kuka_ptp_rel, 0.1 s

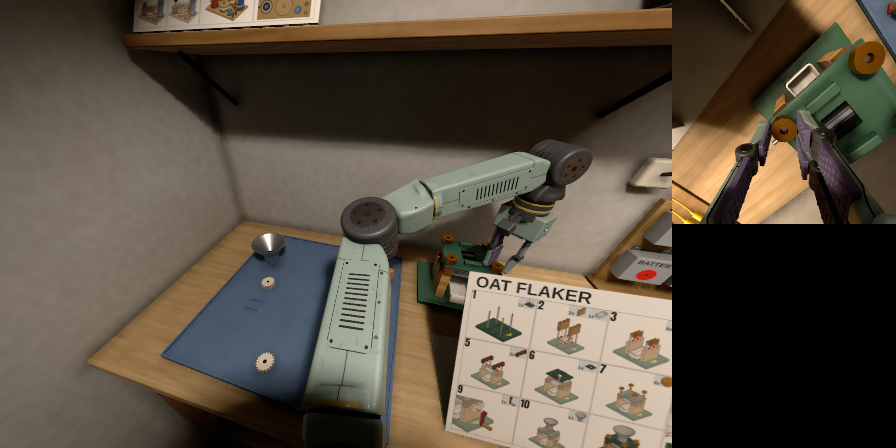R joints 4 105 78 75 78 105 157, 652 -394 171, 0 0 -100, 86 51 0, 26. Torso joints 601. Base. Camera 245 1 550, 83 1 -56, 1 -100 0

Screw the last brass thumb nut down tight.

PTP_REL {A1 -0.15, A2 0.20, A3 0.21, A4 0.13, A5 -0.28, A6 -0.21, A7 -4.43}
GRIP(36.4)
